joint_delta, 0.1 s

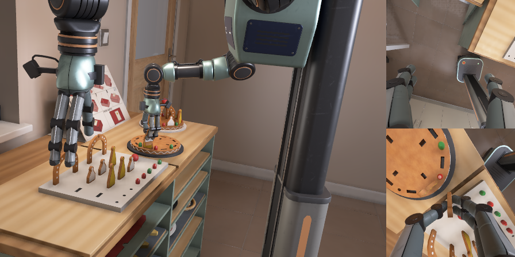R joints -16 42 102 41 -82 -119, 346 -433 108, 0 0 -100, -60 80 0, 3, tips 0 -12 145, 12 9 146, -12 9 146. L joints -33 137 127 -73 37 -47, 390 342 343, 0 0 -100, 0 -100 0, 126, tips 0 75 145, 12 -74 147, -12 -74 147. Torso joints 895. Base. Camera 206 964 573, -2 -96 -29, -99 -1 10

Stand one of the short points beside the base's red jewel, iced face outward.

R502499497500499498497t500511496i500491496m500492496 L498506498507495498500
